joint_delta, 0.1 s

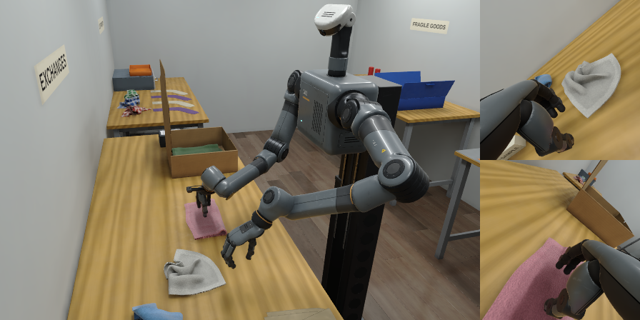R joints 17 1 -35 74 -21 -106 122, 508 -143 50, 2 1 -100, 4 -100 -1, 55, tips 17 11 123, 27 82 124, 6 83 124, -16 83 121. L joints 13 81 -59 125 8 -46 83, 459 276 124, 0 0 -100, -100 -2 0, 40, tips 17 -19 124, 26 -75 124, 6 -75 124, -15 -75 121. Torso joints 790. Base. Camera 691 1153 860, -23 -88 -41, -97 25 1

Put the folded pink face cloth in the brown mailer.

R502494502478501511515501t500500500i500500500m500500500r500500500 L500500500500499499500499t500500500i500500500m500500500r500500500 B500500500
